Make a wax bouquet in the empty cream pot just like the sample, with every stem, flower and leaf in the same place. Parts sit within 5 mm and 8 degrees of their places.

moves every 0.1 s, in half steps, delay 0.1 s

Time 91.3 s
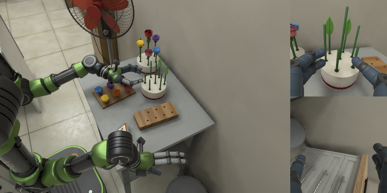C551 R525680315587549507549413504126t500425646i512574647m488574647e411680306 L496678427598515515515500401050t500534646i512467647m488467647e361680400

R499452498e503456501 L497454499e501456502
R499440498e505450502 L497442499e503450501
R498436501e507448501 L499436498e503448501
R498438501e507448501 L499436498e503448501
R498446501e502448499 L499444498e503448501
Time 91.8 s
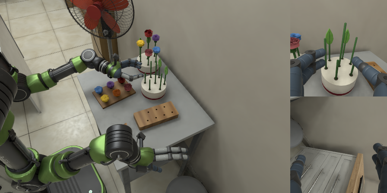C551 R525669315587549507549413504126t500425646i512574647m488574647e411671306 L496668427598515515515500401050t500534646i512467647m488467647e362672400

R497448499e500448500 L497448499e500448500
R497448499e500448500 L497448499e500448500
R497446499e500448500 L497446499e501448502
R497446499e502448499 L497444499e503448501
R497448499e500448500 L497448499e501448502
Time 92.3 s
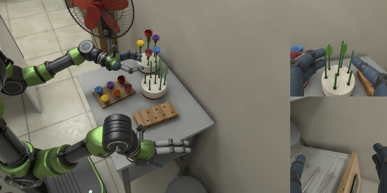C551 R525658315587549507549413504126t500425646i512574647m488574647e412660306 L496656427598515515515500401050t500534646i512467647m488467647e362661400

R499450498e500448500 L498450501e501448502
R499448498e500448500 L498448501e503448501
R497448499e500448500 L497448499e501448502
R498446501e500448500 L497446499e501448502
R498448501e500448500 L497448499e500448500
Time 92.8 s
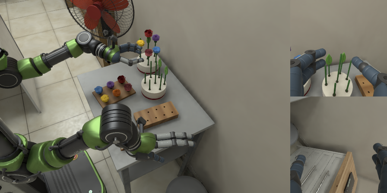C551 R525647315587549507549413504126t500425646i512574647m488574647e412649306 L496645427598515515515500401050t500534646i512467647m488467647e362649400

R497448499e500448500 L499450498e501448502
R497454499e496448500 L499456498e500448500
R497466499e493452499 L499466498e500454500
R497480499e493468499 L497478499e500470500
hold
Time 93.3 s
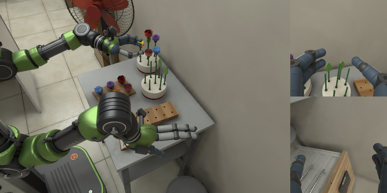C551 R525637315587549507549413504126t500425646i512574647m488574647e411638306 L497636427598515515515500401050t500534646i512467647m488467647e361638400

hold
hold
L497494504503502501500
L496492505506502499500
L495490507509502500500
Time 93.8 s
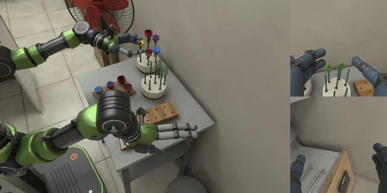C551 R525636315587549507549413504126t500425646i512574647m488574647e410636306 L496634427598515514514502401050t500534646i512467647m488467647e362637400

L495488507509502500500
L493482513516502500500
L492476518523504501500
L489470525532508500500
L488466527539510501500
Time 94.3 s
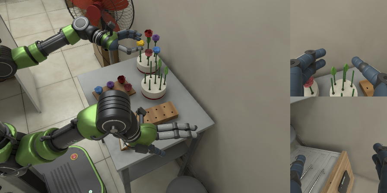C551 R525636315587549507549413504126t500425646i512574647m488574647e410636306 L495630430598513513511515402050t500534646i512467647m488467647e363637401

L487466526544512501500
L488470523546514500500
L489472522546514500500
L490476519544514501500
L490480515544516501500
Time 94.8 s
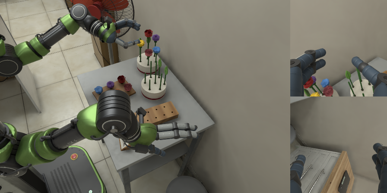C551 R525636315587549507549413504126t500425646i512574647m488574647e410636306 L493625435599510508503544410050t500534646i512467647m488467647e366636403

L492484511544516501500
L493490508544518501500
L494492506543518504500
L493496504543520504500
L494500501543520504500
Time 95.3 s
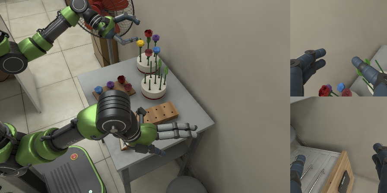C551 R525636315587549507549413504126t500425646i512574647m488574647e410636306 L492622437599510497491572432050t500534646i512467647m488467647e371636406

L495506498540520503500
L495508496540522503500
L496512493541522504500
L496516493541524504500
L495520491540524505500
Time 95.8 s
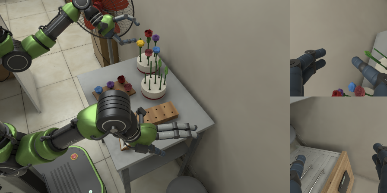C551 R525636315587549507549413504126t500425646i512574647m488574647e410636306 L491624436598515486481588456050t500534646i512467647m488467647e373635408

L495522491540524505500
L496526489539524508500
L495530487539526508500
L495534487539526508500
L495536487539526508500
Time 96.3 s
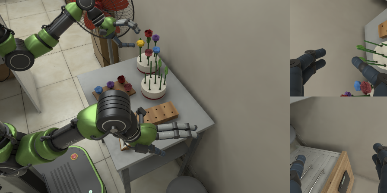C551 R525636315587549507549413504126t500425646i512574647m488574647e410636306 L491630434593525474471595488050t500534646i512467647m488467647e376635409

L495538487537526509500
L495538487537526509500
L494542485535528510500
L492544486535528510500
L492546486535528513500
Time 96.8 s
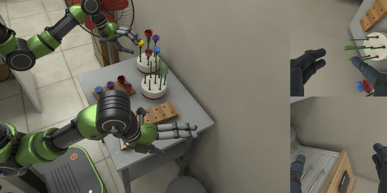C551 R525636315587549507549413504126t500425646i512574647m488574647e410636306 L490639431585540465466592520050t500534646i512467647m488467647e378634409

L493546488535528513500
L493548488535528513500
L493550488535528513500
L491550489533528514500
L491552489532528517500
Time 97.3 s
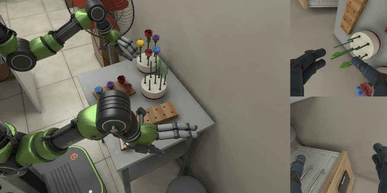C551 R525636315587549507549413504126t500425646i512574647m488574647e410636306 L488650428572557461465579550050t500534646i512467647m488467647e380634408

L492550490532528517500
L492552490532528517500
L492550493532526517500
L491550491530526517500
L492548493529526518500
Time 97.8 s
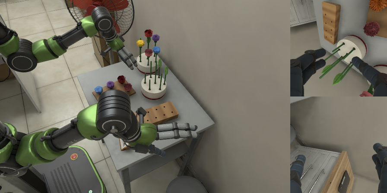C551 R525636315587549507549413504126t500425646i512574647m488574647e410636306 L487662426556574463469560574050t500534646i512467647m488467647e382634407

L492548493529526518500
L492548493530526520500
L491546496530526520500
L491542496528524521500
L492538498527522519500
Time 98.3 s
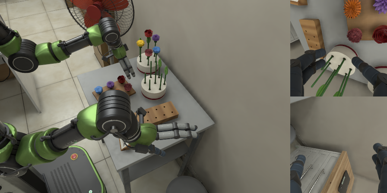C551 R525636315587549507549413504126t500425646i512574647m488574647e410636306 L485674425535589472479537591050t500534646i512467647m488467647e386633405

L495528498519516514500
hold
hold
L497498499
hold
L497498499
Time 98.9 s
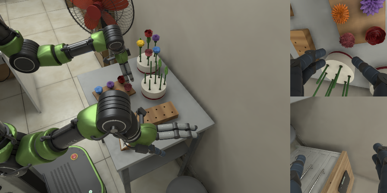C551 R525636315587549507549413504126t500425646i512574647m488574647e410636306 L484678425528593477484528595050t500534646i512467647m488467647e387632404

L497506499504504503500
L495520498510510510500
L494530497518518515500
L495532496522520520500
L495530496523520521500
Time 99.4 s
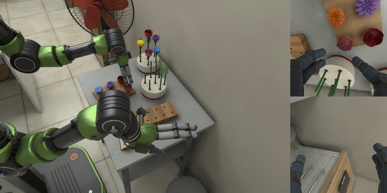C551 R525636315587549507549413504126t500425646i512574647m488574647e410636306 L483681425521596482489521597050t500534646i512467647m488467647e388632404

L495528498523520521500
L495524498520516519500
L496518497516514516500
L497514499511510512500
L497508499509508509500
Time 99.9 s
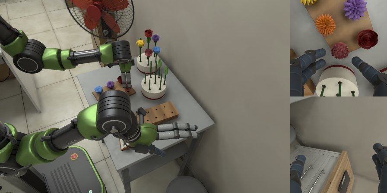C551 R525636315587549507549413504126t500425646i512574647m488574647e410636306 L482687425505600495499505600050t500534646i512467647m488467647e393631402

L497506499507504505500
L497504499505504504500
L497502499504502503500
hold
hold
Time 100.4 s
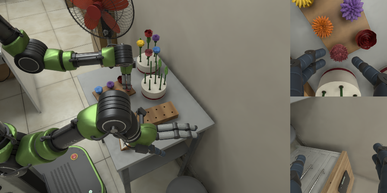C551 R525636315587549507549413504126t500425646i512574647m488574647e410636306 L482688425501600499502501600050t500534646i512467647m488467647e395630401

hold
L497510502
L497520502
L497532502501500502500
L498536501
L498534501
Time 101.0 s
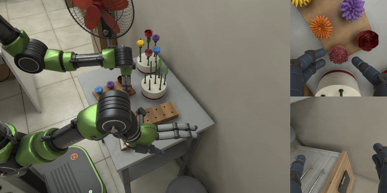C551 R525636315587549507549413504126t500425646i512574647m488574647e410636306 L482691425500600500503500600050t500534646i512467647m488467647e395630401

L498528501500502500500
L498518501
hold
hold
hold
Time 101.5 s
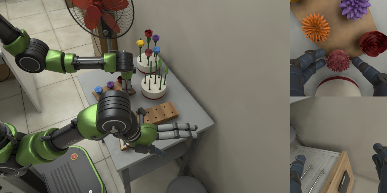C551 R525636315587549507549413504126t500425646i512574647m488574647e410636306 L482697425500600500503500600050t500534646i512467647m488467647e396629401

Lt500496500i500505500m500505500
Lt500495500i500506500
Lt500495500m500505500
Lt500495500i500506500m500506500
Lt500495500i500506500m500506500
Lt500495500i500506500m500505500
